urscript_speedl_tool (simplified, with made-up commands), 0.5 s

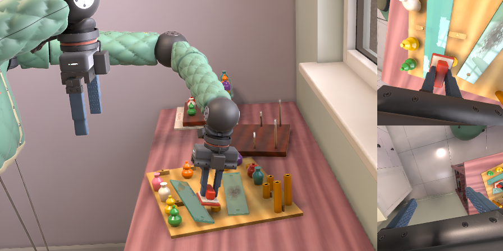R -195 283 944, 0 100 0, 4 0 100, 110. L 9 626 1342, -21 98 -5, 96 22 17, 21. Base. Camera 1463, -2 31 95, 100 7 0

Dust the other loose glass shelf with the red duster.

right: speedl(in_tool([-0.001, 0.001, 0.000, 0.00, 0.00, 0.00]), a=5)
right: rq_move(0)
left: speedl(in_tool([0.036, 0.144, -0.003, -0.40, 0.05, 0.31]), a=5)
left: rq_move(225)
set_base([0.000, 0.000, 0.000])
